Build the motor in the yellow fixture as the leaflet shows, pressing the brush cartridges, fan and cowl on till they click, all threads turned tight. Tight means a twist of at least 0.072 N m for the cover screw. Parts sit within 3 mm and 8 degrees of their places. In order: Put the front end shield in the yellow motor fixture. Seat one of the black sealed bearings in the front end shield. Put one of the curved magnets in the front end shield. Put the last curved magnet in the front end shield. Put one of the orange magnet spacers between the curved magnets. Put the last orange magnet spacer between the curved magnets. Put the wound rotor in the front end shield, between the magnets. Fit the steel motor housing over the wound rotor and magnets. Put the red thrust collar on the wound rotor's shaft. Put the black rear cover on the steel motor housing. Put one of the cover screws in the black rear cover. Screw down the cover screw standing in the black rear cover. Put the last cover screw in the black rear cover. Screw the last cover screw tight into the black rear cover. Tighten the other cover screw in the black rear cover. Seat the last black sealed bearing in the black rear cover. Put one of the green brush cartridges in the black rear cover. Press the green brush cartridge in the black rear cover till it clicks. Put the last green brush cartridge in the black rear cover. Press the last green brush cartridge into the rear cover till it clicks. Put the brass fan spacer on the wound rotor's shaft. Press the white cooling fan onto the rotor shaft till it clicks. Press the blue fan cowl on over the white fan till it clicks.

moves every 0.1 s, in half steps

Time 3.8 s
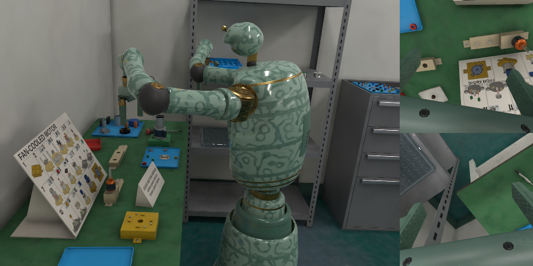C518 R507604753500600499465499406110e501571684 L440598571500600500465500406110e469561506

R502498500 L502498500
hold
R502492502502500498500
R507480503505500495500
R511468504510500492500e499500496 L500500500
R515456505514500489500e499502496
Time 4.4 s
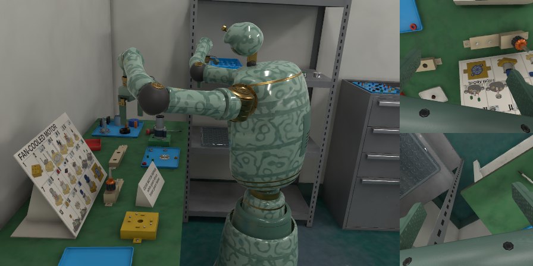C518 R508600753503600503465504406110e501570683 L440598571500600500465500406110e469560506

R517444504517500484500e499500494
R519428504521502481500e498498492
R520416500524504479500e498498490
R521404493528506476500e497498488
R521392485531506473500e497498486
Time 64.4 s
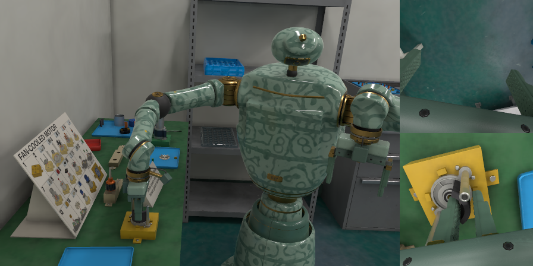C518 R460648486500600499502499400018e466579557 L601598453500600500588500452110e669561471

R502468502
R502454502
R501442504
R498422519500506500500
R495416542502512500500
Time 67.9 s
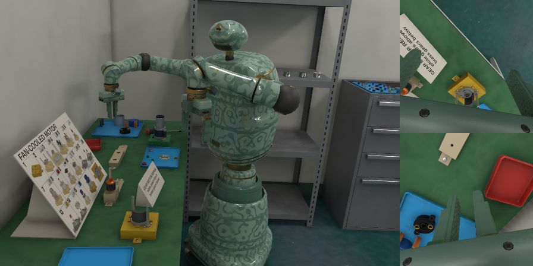C518 R399625665500600500428500430018e428568728 L498598539500600500557500418110e569561524

B488470475
B491476480
B493482485
B496489491
hold
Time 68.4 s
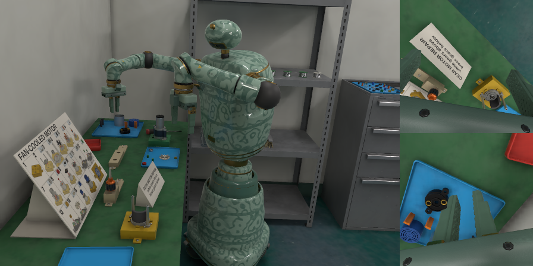C518 R397625685500600500425500434018e430568749 L488598554500600500552500415110e556561535

hold
hold
hold
hold
hold
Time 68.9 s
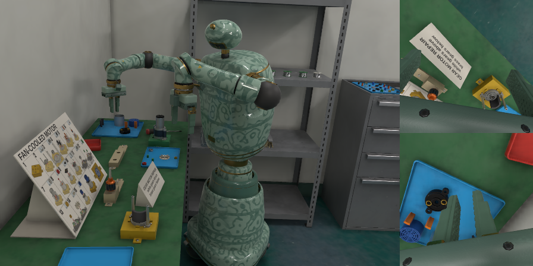C518 R397625684500600500425500434018e430568749 L488598553499600500552500415110e556561535

hold
R494500511500506500500
R483502528500512500504
R469506554500522500500
R455510575500532500504
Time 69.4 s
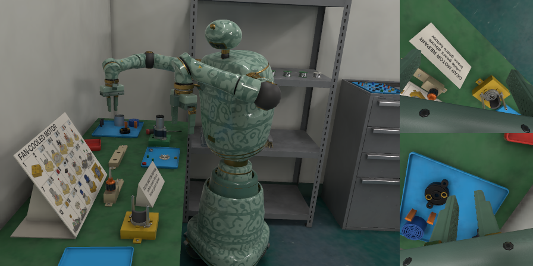C518 R392626692500600500417500444025e431568751 L488598553499600500552500415110e556561535

R444512594500540500500
R440512601500542500504
R440514603500544500500
R440518601502542502500
R442526594502540502500
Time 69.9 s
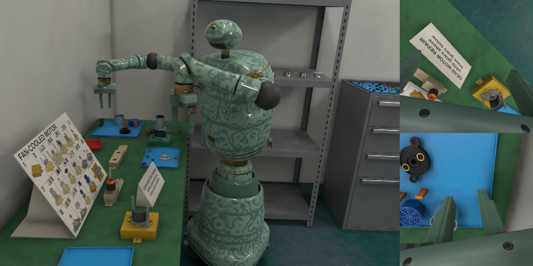C518 R376630718500600500402500479029e436571759 L488598553499600500552500415110e556561535

R447534585500538502504
R456548571500532502500
R467558556502524502500
R480554533502514502500
R492542512
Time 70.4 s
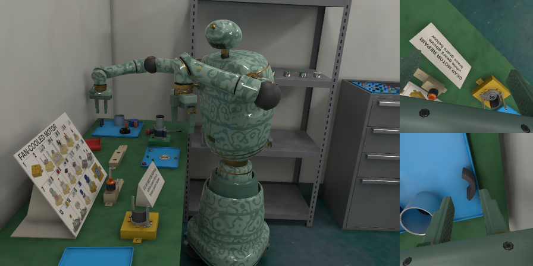C518 R368642733500600500400500501033e434576757 L488598553499600500552500415110e556561535

R498522502
hold
hold
R500510498
R498524498498500500500
R498536498
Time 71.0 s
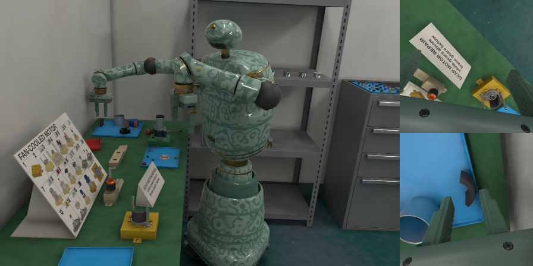C518 R367647733500600501400500502033e434578756 L488598553499600500552500415110e556561535

R498540500
R502536500
R502526500500498500500
R500514500
R500504500500500500500
